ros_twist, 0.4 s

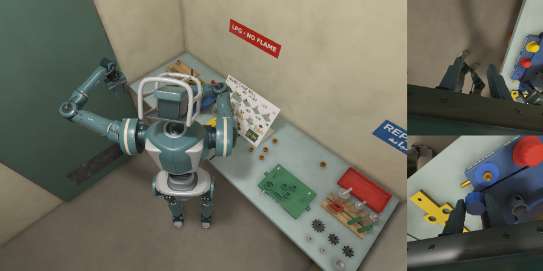R 455 45 949, 6 -13 -99, 90 44 0, 34. L 411 384 1166, 1 0 -100, 64 -77 0, 43. Base. Camera -543 -155 2153, 56 3 -83, 3 -100 -2

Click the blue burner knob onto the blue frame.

right_twist: {linear: {x: 0.052, y: 0.047, z: -0.056}, angular: {x: 0.00, y: 0.00, z: 0.29}}
right_gripper: {position: 0.000}
left_twist: {linear: {x: 0.000, y: 0.000, z: 0.000}, angular: {x: 0.00, y: 0.00, z: 0.00}}
left_gripper: {position: 0.043}
cmd_vel: {linear: {x: 0.000, y: 0.000}, angular: {z: 0.000}}
